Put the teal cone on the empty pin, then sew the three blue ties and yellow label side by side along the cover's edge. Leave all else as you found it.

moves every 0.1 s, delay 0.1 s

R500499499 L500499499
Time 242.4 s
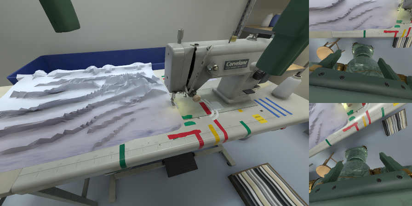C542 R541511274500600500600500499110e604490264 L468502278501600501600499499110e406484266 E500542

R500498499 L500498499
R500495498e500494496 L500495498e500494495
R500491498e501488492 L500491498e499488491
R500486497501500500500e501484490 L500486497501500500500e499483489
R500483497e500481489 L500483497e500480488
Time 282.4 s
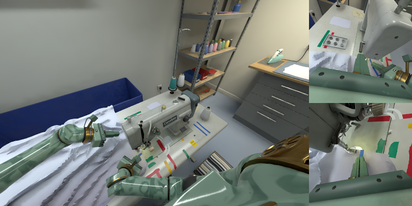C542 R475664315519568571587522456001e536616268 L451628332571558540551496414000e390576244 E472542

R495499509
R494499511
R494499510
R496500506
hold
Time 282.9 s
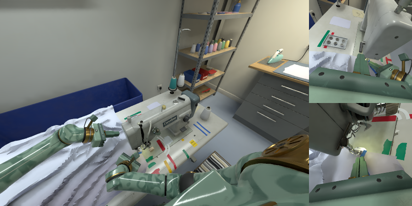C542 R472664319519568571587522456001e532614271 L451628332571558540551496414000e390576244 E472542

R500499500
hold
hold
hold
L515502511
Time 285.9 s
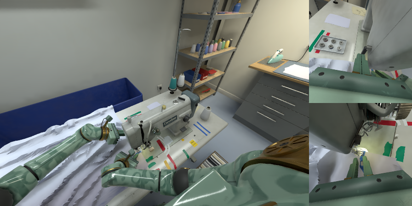C542 R472664319527569567589509455015e528613273 L462640341572558539550496414000e405583254 E472542

R506486486495498496500e506502498
R512479479490495494496e515505497
R524484481485490498500e533510498 L501499499
R533491487482487502500e549511500
R537494489481487504500e552507501
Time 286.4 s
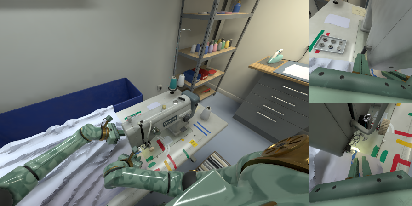C542 R480657312523579557594498465011e536615272 L462640341572558539550496414000e405583254 E472542

R536494489481487504496
R537493488481486505500
R537493488481486505495
R537493490481486504500e546493505
R537492494482487505500
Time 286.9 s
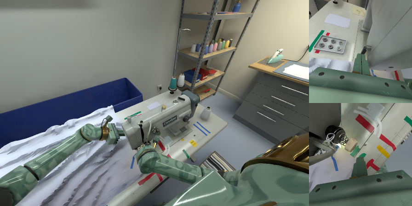C542 R501653305502597525600500494000e568616273 L462640341572558539550496414000e405583254 E472542

R537490501485492506500
R537489509489497507500
R536488518493502507500
R537487525496507508500
R536487530497509509500
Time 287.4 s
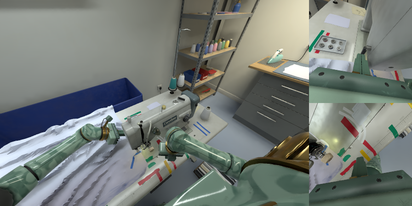C542 R519648310489599508599511498000e587608277 L462640341572558539550496414000e405583254 E472542

R536486532498509509500
R536486533498508508500e530478498
R536486533498508508500e524481496
R536486533498509509500e521482496
R536485533499509509500e517484496
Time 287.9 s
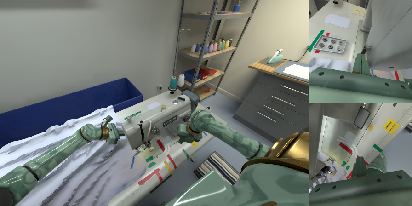C542 R541640329472596506593529479000e608593276 L462639341572558539550496414000e405582254 E472542

R536485533500506508500e512488496
R536484534503502508500e508492496
R535484535508498508500e504497495
R535484535511495507500e501500496
R535483535512493507500e498501501
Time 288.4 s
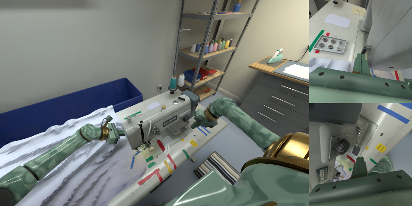C542 R558632346458590513588544479000e612589274 L462640341571558539550496414000e405582254 E472542

R534482535513492507500e497502506
R534482535513492507500e496501510
R534482535513493507500e496499515
R534481535513493507500e496496520
R532481534512493507500e495494525
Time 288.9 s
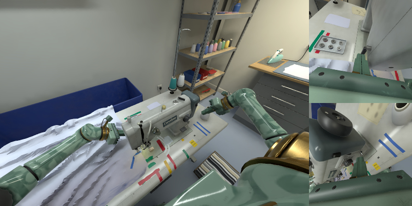C542 R577622365443578526581558503000e611589279 L462640341571558539550496414000e405582254 E472542

R524480536513493508500
R513479539514494510500
R499476543515495514500
R490478539514497514500
R491487522508499507500
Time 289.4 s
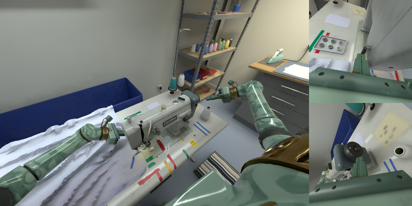C542 R584611387425556536566570528000e605585296 L462640341571558539550496414000e405582254 E472542

hold
R499499500500500500500
hold
hold
R491512500
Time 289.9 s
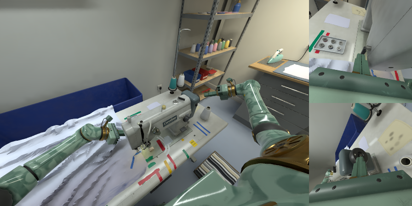C542 R583609390423551537563571532000e602584301 L462639341571558539550496414000e405582254 E472542

R482521499
R480518495
R483513494
R486522503
R483534515
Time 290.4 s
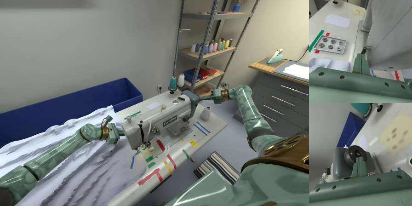C542 R575618390423551538563571532000e597590300 L462639341571558539550496414000e404583254 E472542

R473517528
R470487531
R484462511
R501456486e515500487
R513479466e520510472
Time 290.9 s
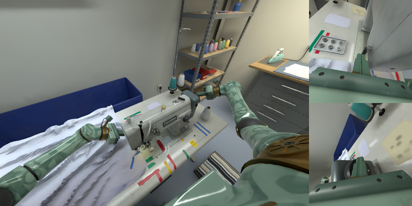C542 R569615399424552539564571531000e592586307 L462640340571558539550496414000e405582253 E472542

R517508461
R505534479
R488542504
R473522524
R468495532
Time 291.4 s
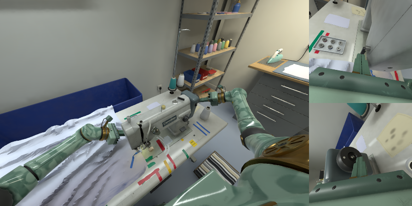C542 R573623393423551539563571531000e594591302 L462640341571558539550496414000e404583254 E472542

R480466516
R497456491
R512475469
R517502460
R507530475
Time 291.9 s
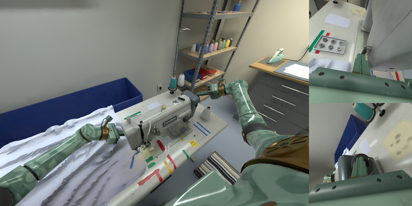C542 R573612393424552539564570531000e595588303 L462640341571558539550496414000e405582253 E472542

R491542499
R476527521
R468501532
R477470520
R493456496e508497497
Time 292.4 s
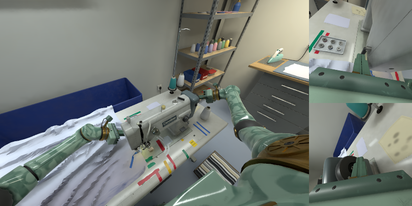C542 R568621399423552538563571531000e590588307 L462640340571558539550496414000e404582253 E472542

R509470472e519508477
R518495459e520514467
R510526471
R494542494
R478531518
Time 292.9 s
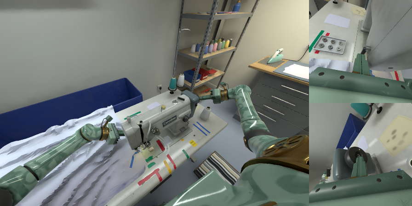C542 R575620391423551539563571531000e594592301 L462639341571558539550496414000e404583254 E472542

R468508532
R475475522
R489457501
R507466476
R517487460
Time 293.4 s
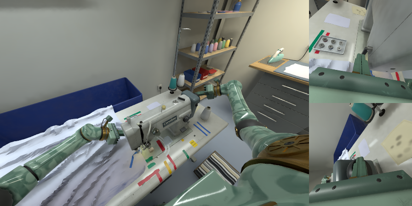C542 R569613398424552539564570531000e591587307 L462640340571558538550496414000e405582253 E472542

R512521468
R498541488
R481535513
R469514531
R472480526e482487527
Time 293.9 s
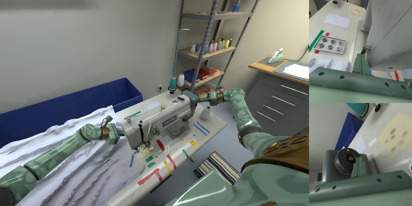C542 R572624395423551539563571531000e592591303 L462640341571558539550496414000e404583254 E472542

R486458506
R504463480
R516482462
R513517466
R502539483
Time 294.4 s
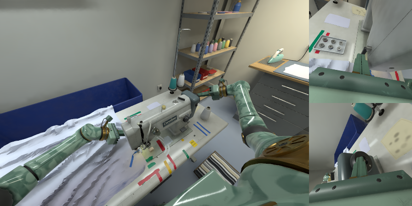C542 R574614391424551540563571531000e595591300 L462640341571558539550496414000e404583254 E472542

R484538509
R470520529
R471485527
R483461511
R501460485
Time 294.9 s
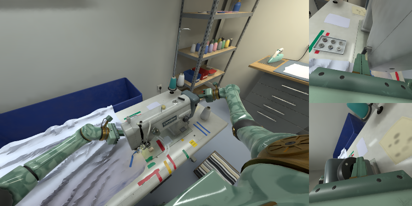C542 R568619399424552538564571531000e589588308 L462640340571559539550496414000e405582253 E472542

R515476464e521511471
R515511464e510517473
R505536479
R487539505
R472526526
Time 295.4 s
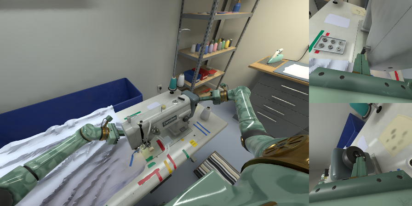C542 R575620391424551539563571531000e594592300 L462639341571558539550496414000e405582254 E472542

R470491529
R479464516
R497458490
R513471467
R515506463
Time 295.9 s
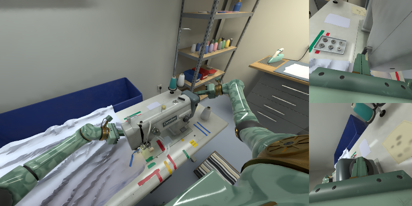C542 R572611395424552539564570531000e594589303 L462640340571558539550496414000e405582253 E472542

R508533474
R490540500
R474530523
R471497527
R476471520
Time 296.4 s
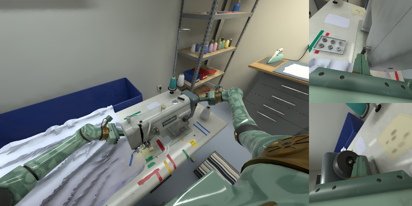C542 R570623397424552538564571531000e589589307 L462640340571558539550496414000e404582253 E472542

R485470508
hold
R492498498
hold
R494497498e495502501
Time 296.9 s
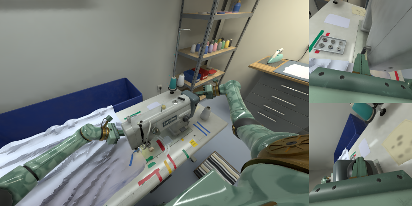C542 R568615400424552538564571531000e589587310 L462639341571558539550496414000e404582254 E472542

R498489492
R503480485
R502483485
R497491490
hold
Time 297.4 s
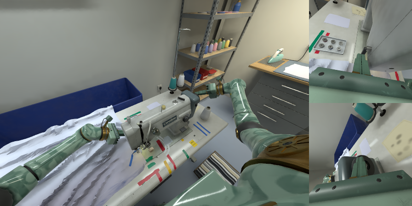C542 R570611397424552539564570531000e591589306 L462640341571558539550496414000e404582254 E472542

hold
R513503496 L502507508
R528511493501498499500 L505514516
R531523481503497492500 L509512514
R524532471506497485500 L512506508
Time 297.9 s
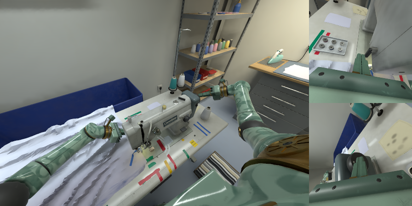C542 R579616393425555538566567534000e595588304 L465644346572558538550495413000e414584258 E472542

R519534465507497482500 L510502500
R516534464507496482500 L504500493
R514536465507496482500e500523460 L499499491
R513538465507496481513e494524459 L492497490
R508536466509496482500 L489494488
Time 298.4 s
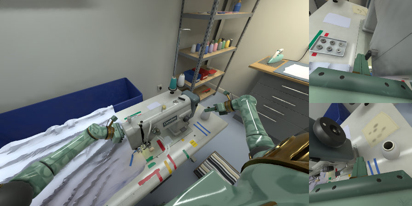C542 R588636373445572542581535546012e597601281 L465644344571558539551496414000e411584256 E472542

R502536467511496482512 L489491487
R499538467512496481500 L492487489
R498536470512496483500 L495485491
R499522481507498490500 L498483493
L500482495
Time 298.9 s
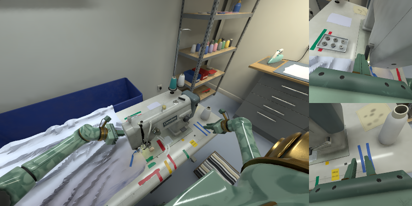C542 R588654359464577553583501556024e587611260 L459639341570559540551497414000e403581253 E472542

L501486500
R501500500500500500500 L499490502
L489485491
L481477480
L486482482500500500500
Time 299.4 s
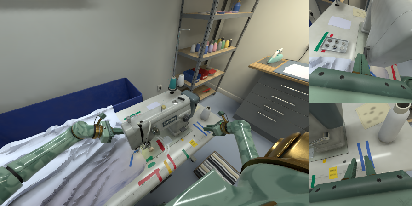C542 R588654359464577553583500556024e586611260 L454630337571558539550496414000e395577249 E472542

hold
L500499499
hold
hold
hold
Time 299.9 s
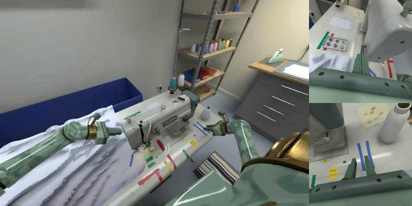C542 R588654359464577553583500556024e586611260 L453629335571559539550496414000e393576247 E472542

R500499500
R499499500 L499499499
L499499499
hold
hold
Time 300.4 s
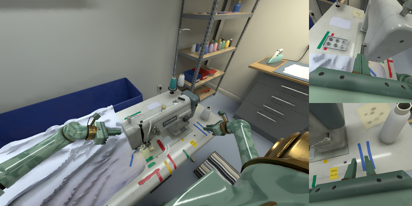C542 R588654359464577553583500555024e586611260 L453629335571559539550496414000e393576247 E472542

hold
R494511509500498500500e492503511
R487521518500497500497
R485524521500497500500
R488522518500498500500
R492516511
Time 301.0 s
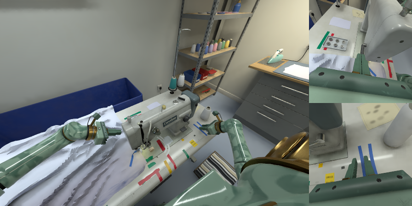C542 R583663366462577552581500559021e581612270 L453628335571559539550496414000e393576247 E472542

R495510506
R498505502
hold
R500501499500500500479
hold
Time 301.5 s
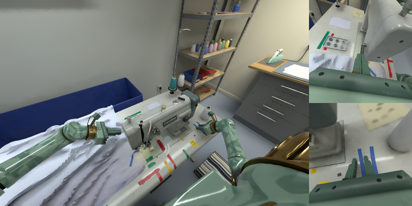C542 R581666369462576552581500559021e580612272 L453628335571558539550496414000e393576247 E472542

hold
hold
hold
hold
R500480491
R498458482e509500477
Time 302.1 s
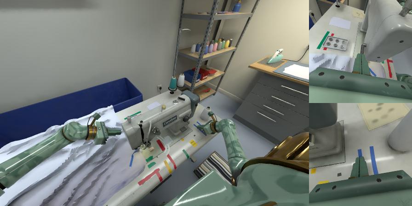C542 R581666368462576552581500559001e580612272 L453628335571559539550496414000e393576247 E472542

R493450477498498500500e512498477
R487455475494496500500
R477461472488493499500
R469467468482490498500
R464472464480488498500
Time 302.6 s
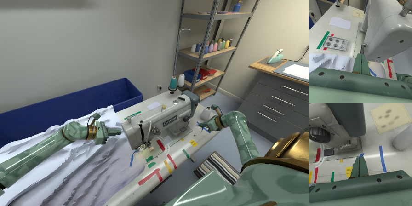C542 R573642355460583539577506564001e588610262 L453628335571558539550496414000e393576247 E472542

R462476463480489498500e532477516
R462484465482495498500e521483514
R460491467486502497500e512489509
R457498468489507497500e503497504
R456504468491511497500e495504502
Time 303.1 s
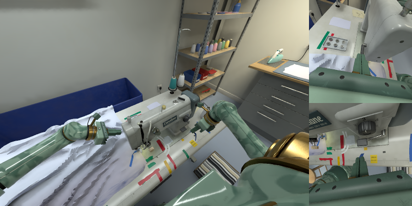C542 R553634337463592510573522564001e602601267 L453629335571559539550496414000e393576247 E472542

R455507470493512497500e490508503
R455508470493512496500e485510505
R455508470493513496500e480512507
R454509470493513496500e475514508
R455509470492512497500e470516507
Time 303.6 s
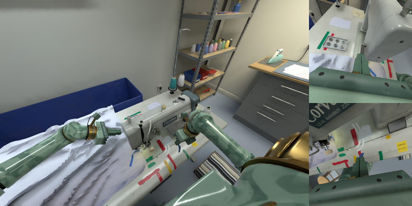C542 R526639319473596504589523540001e592607271 L453629335571559539550496414000e393576247 E472542

R456509470492513497500e465517505
R455509471493513496500e460517503
R454508473494512496500e457515500
R453508478502509497500
R452508485511506498500
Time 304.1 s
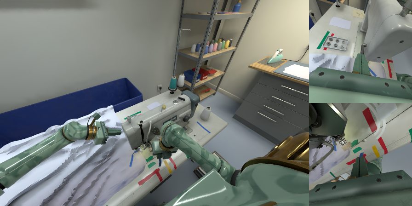C542 R501644305481598502597519518001e571616271 L453628335571559539550496414000e393576247 E472542

R451507491518502499500
R450506496523500499500e470503503
R450506498525499498500e469501509
R450505499526499498500e466499510
R453505499525499499500
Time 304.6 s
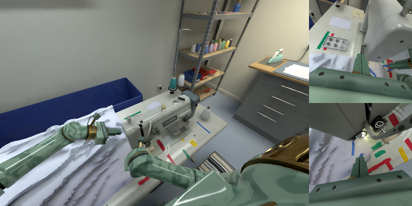C542 R476647302485592537597507522001e555617271 L453628335571559539550496414000e393576247 E472542

R461505501523501500500
R481508506517510502500
R501512512510519505500
R514515515506523507500e498501491
R518515515505523508500e500501492
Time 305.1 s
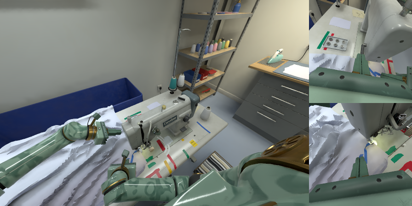C542 R465652306494575566600505505001e541617270 L453628335571558539550496414000e393576247 E472542

R518514515505524508500e497501491
R517514514505524507500
R517514514505524507500
R515514512505521506500e491498496
R509514506503513504500e493498503
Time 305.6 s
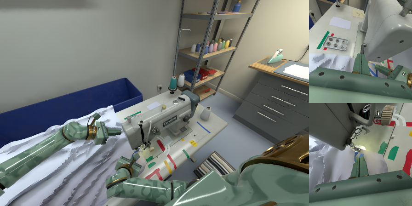C542 R474659314514569571591520463001e538617265 L453628335571558539550496414000e393576247 E472542

R501513501e495498507
R498508500500501500500e497499506
hold
R500500499
hold
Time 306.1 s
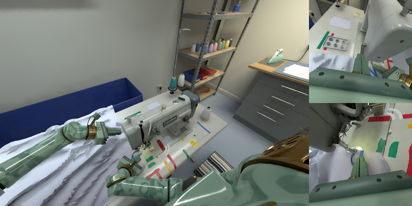C542 R475664315519568571587522456001e536616267 L453628335571558539550496414000e393576247 E472542

hold
hold
hold
R501500500
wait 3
R497499505
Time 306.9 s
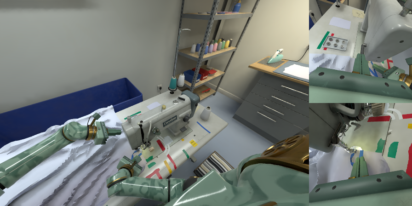C542 R475664315519568571587522456001e536616267 L453628335571558539550496414000e393576247 E472542

R494499509
R494499511
R495499510
R497499506
R499500502
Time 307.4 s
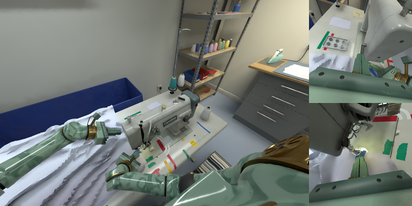C542 R472664319519568571587522456001e533615270 L453628335571558539550496414000e393576247 E472542

R500500500
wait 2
R501500498
R502500496
R502499497
hold
